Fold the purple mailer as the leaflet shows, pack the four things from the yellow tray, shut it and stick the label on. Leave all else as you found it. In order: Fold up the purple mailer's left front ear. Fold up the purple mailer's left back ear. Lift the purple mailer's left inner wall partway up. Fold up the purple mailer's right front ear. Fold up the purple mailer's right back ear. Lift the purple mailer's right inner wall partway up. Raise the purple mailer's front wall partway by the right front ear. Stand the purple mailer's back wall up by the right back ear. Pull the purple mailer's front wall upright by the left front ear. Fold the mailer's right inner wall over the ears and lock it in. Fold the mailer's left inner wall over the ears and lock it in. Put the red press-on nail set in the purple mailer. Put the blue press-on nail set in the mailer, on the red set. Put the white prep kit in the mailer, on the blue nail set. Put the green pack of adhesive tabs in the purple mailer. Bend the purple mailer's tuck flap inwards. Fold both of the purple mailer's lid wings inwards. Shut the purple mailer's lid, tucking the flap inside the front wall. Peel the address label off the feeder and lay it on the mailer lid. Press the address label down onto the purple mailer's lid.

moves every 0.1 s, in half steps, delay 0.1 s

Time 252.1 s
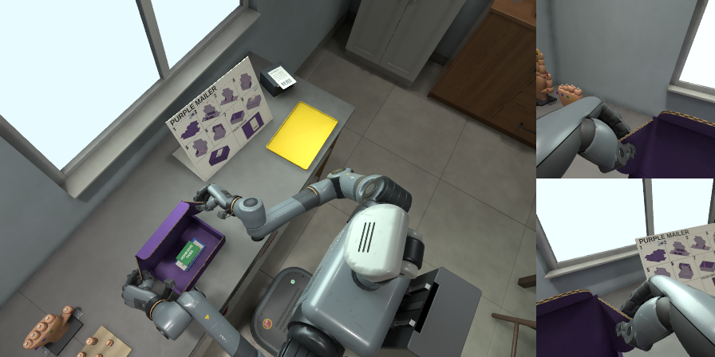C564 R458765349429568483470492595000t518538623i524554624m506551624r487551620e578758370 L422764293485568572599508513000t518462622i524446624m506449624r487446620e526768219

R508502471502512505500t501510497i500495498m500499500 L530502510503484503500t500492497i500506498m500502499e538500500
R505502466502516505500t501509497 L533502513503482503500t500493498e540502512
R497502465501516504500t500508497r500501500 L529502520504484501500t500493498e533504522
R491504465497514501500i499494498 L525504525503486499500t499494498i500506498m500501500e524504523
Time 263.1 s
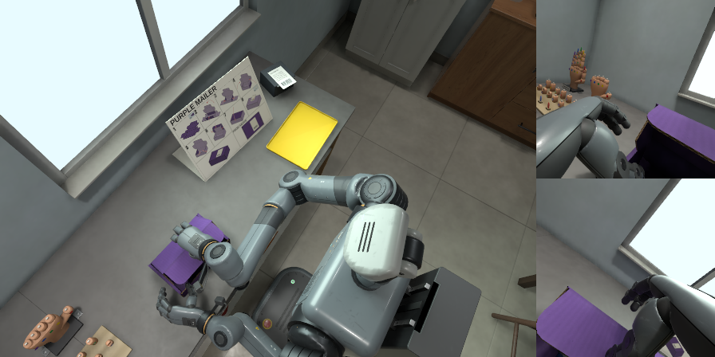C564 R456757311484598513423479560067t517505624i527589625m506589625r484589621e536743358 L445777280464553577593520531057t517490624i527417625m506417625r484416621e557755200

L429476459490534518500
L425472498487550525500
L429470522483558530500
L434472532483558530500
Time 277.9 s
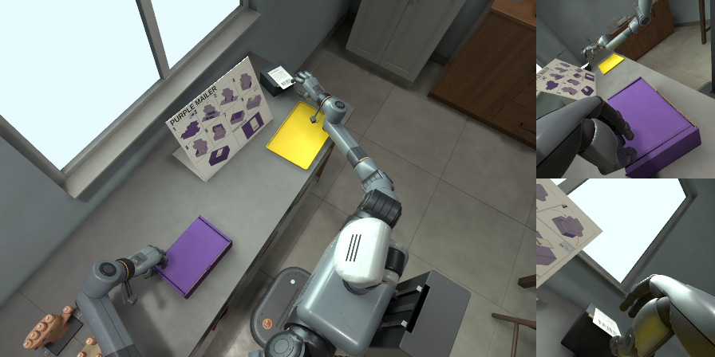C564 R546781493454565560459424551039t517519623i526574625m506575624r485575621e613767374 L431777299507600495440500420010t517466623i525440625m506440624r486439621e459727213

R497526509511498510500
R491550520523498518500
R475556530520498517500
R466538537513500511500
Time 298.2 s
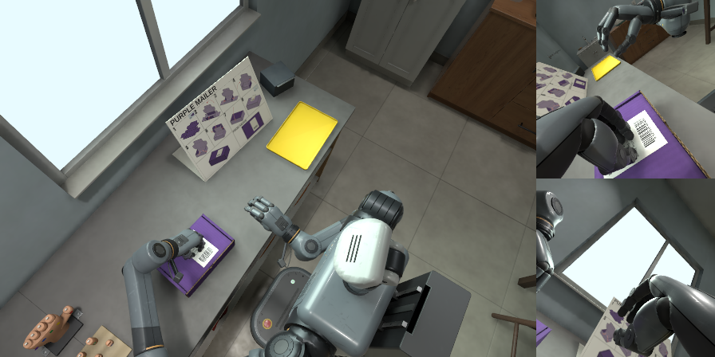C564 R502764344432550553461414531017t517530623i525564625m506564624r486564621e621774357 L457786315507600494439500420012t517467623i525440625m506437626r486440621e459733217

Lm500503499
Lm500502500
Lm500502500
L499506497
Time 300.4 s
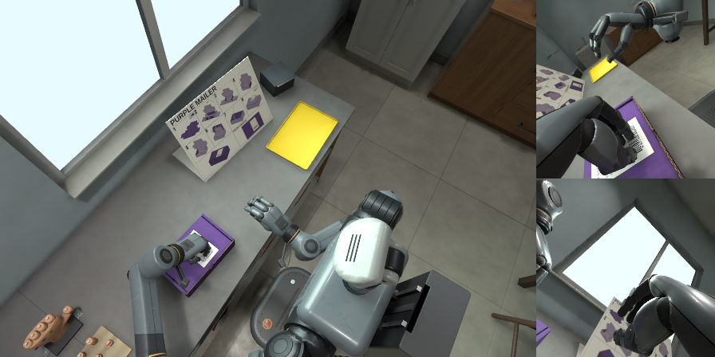C564 R502764345432550553461414531017t517530623i525564625m506564624r486564621e621774357 L464785310507600494440499420011t517467623i525440625m506439625r486439621e461731211

hold
hold
L500502500
hold
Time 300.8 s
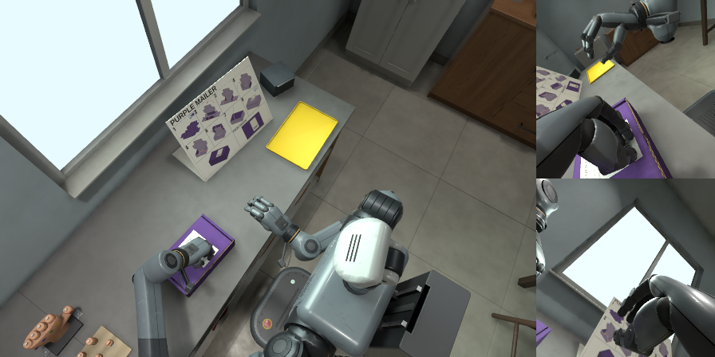C564 R502764345432550553461414531017t517530623i525564625m506564624r486564621e621774357 L465787309507600494440499420010t517467623i525440625m506440624r486439621e461731210

hold
L500506500
L500508500
L498510499
Lm500498502
L499510497
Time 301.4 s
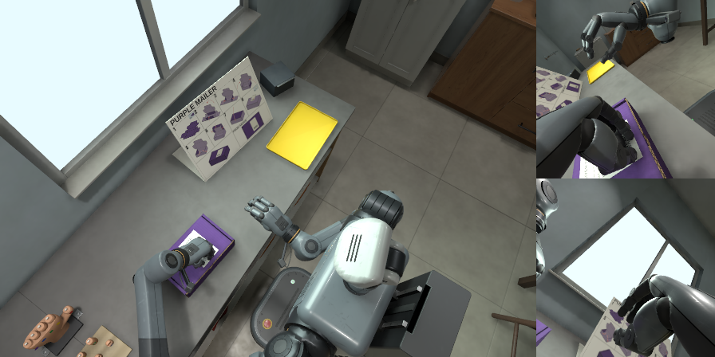C564 R502764345432550553461414531017t517530623i525564625m506564624r486564621e621774357 L465787309507600494440499420010t517467623i525440625m506441623r486439621e461732210

L499512497
Lm500497503
Lm500496503
hold
Lm500495503
L497512497
hold
Lm500494504
L496506499
L498496499m500493504
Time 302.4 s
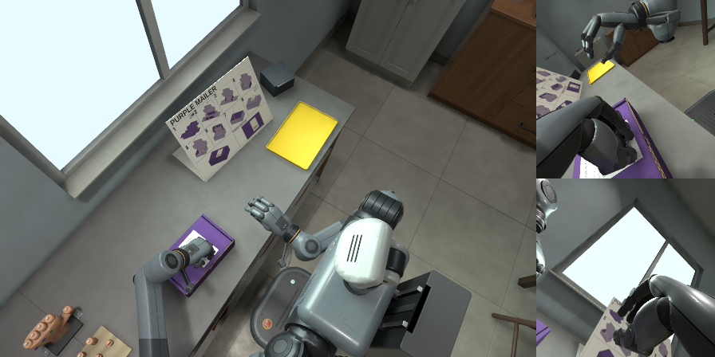C564 R502764345432550553461414531017t517530623i525564625m506564624r486564621e621774357 L465787309507600494440500420010t517467623i525440625m506441624r486439621e461732210

L498484499
L500474500
L500478500m500501499
Lm500504498
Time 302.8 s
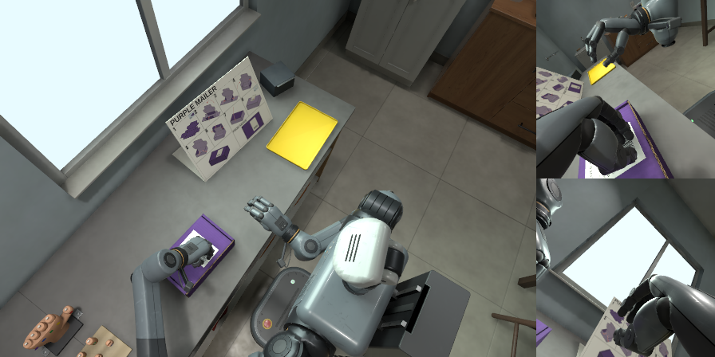C564 R502764345432550553461414531017t517530623i525564625m506564624r486564621e621774357 L465783309507600494440499420013t517467623i525440625m506435627r486439621e461730210

hold
Lm500503498
R501500503t500497500i500503500m500503500r500503500 L500496500t500503500i500497500m500499499r500497500
R511498510t500491500i501509500m500509500r499508500 L498474499t500509500i501491500m500492499r499492500
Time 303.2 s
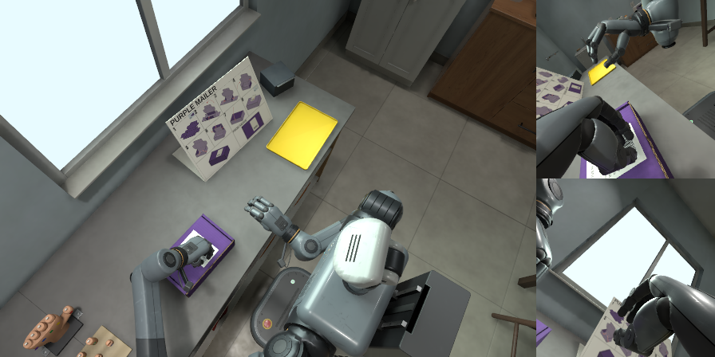C564 R502764345432550553461414531018t517529623i525564625m506564624r486565621e621774358 L465783309507600494440499420011t517467623i525439625m506439625r486439621e461730210

R520496517t500486500i501514500m500514500r499511500 L494452494t500514500i501486500m500486500r499487500
R515496511t500483500i502517500m500516500r499512501e513482519 L483450482t500517500i502483500m500483500r499488500
R505498504t500482500i502517500m500517500r499514501e502492511 L474462470t500518500i502482500m500484500r499486501
Rm500512500r499514500e499500502 L479480476t500516500i501485500m500485500r499486500
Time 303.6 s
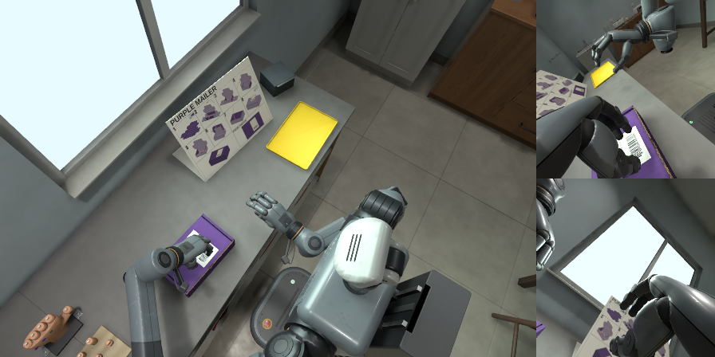C564 R505764347432550553461414531054t517512624i527582625m506582625r485579621e624771361 L462773305507600494440499420047t517484624i526421625m506421625r485424621e461725207

Rt500493500 Lr499487500
Lm500494500
hold
hold
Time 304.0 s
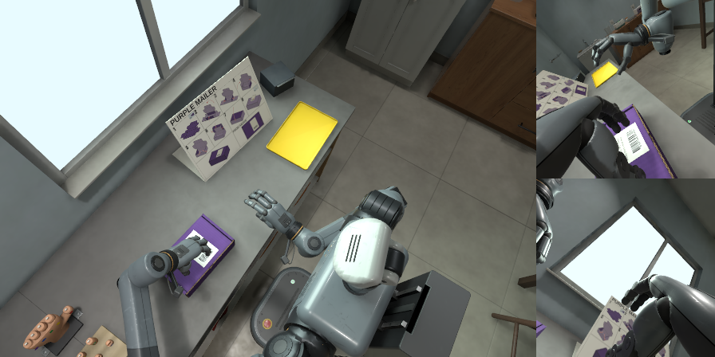C564 R505764347432550553461414531067t516505624i527588625m506588624r484589621e624771360 L461772304507600494440499420067t517495624i527412625m506411625r484412621e461724206

L500500500
R501500498
R503498497
R503498499
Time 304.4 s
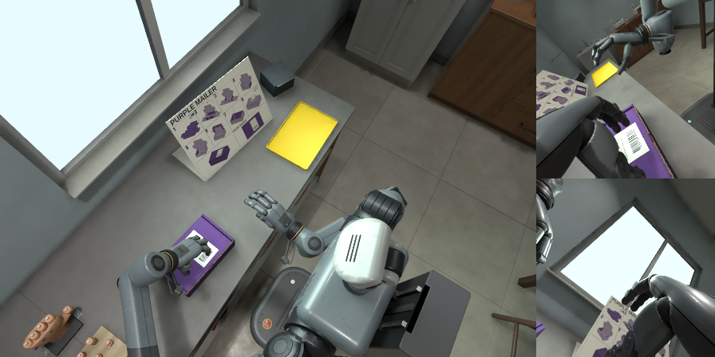C564 R505764347432550553461414531067t516505624i527588625m506588624r484589621e624771360 L460772304507600494440499420067t517495624i527412625m506411625r484411621e461724206

hold
hold
L472488469t500502500i500498500m500499500r500498500
L445476439t500507500i501493500m500493500r499493500
L432472426502502501500t500508500i501492500m500492500r499492500
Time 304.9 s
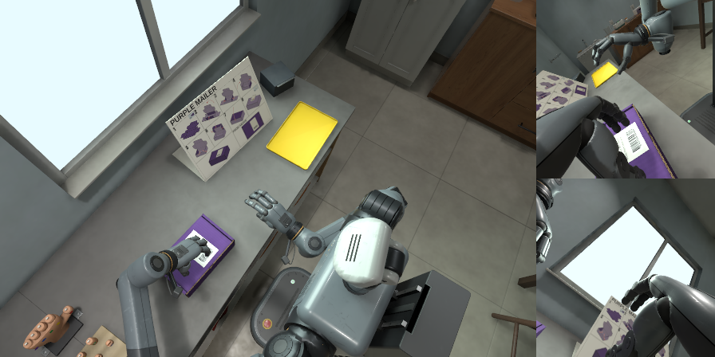C564 R505764347432550553461414531067t516505624i527588625m506589624r484589621e624771360 L456771300507600494440499420069t517496624i527411625m506411625r484410621e463722202

L432474426
L433474429
L437474432
L449478445
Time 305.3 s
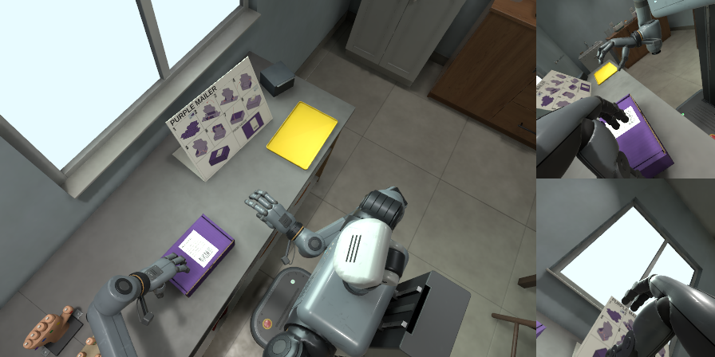C564 R505763347432550553461414531067t516505624i527588625m506589624r484589621e624771360 L442765284507600495439500421083t517503624i528404625m506403625r483403621e467717196

L464484458500502500500
L482492479
L494498494
hold
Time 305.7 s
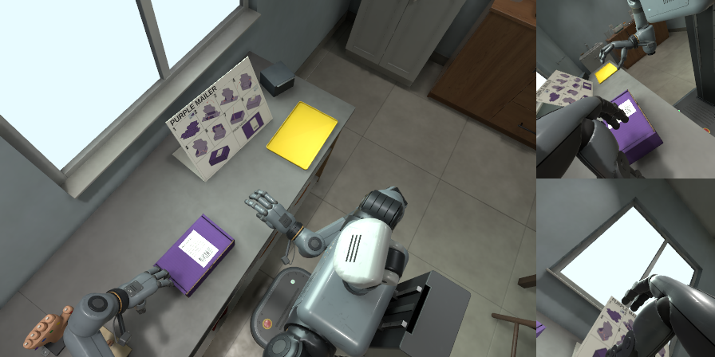C564 R505763347432550553461414531067t516505624i527588625m506589624r484589621e624771360 L435762277507600496438501421083t517503624i528404625m506403625r483403621e467715195

hold
hold
hold
hold
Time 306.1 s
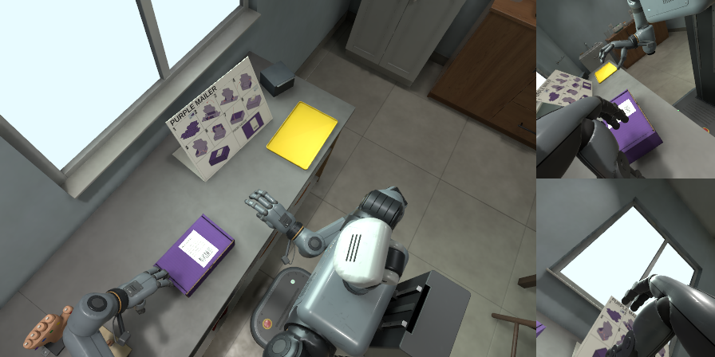C564 R505763347432550553461414531067t516505624i527588625m506589624r484589621e624771360 L435762277507600495438500421083t517503624i528404625m506403625r483403621e467715195

hold
hold
hold
hold
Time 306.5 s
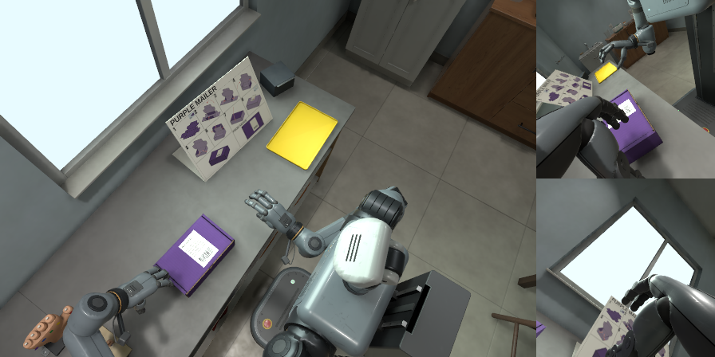C564 R505763347432550553461414531067t516505624i527588625m506589624r484589621e624771360 L435762277507600495438500421083t517503624i528404625m506403625r483403621e467715195

hold
hold
hold
hold
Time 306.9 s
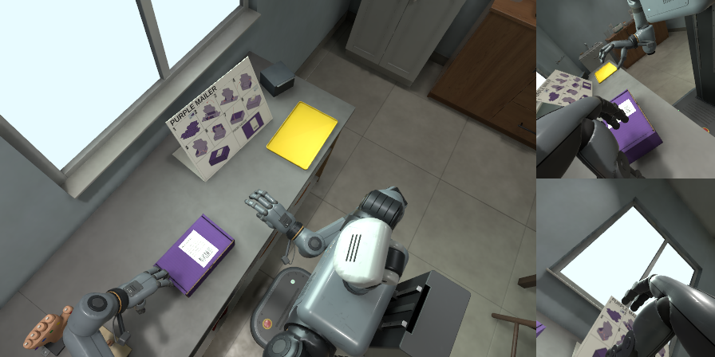C564 R505763347432550553461414531067t516505624i527588625m506589624r484589621e624771360 L435762277507600495438500421083t517503624i528404625m506403625r483403621e467715195

done
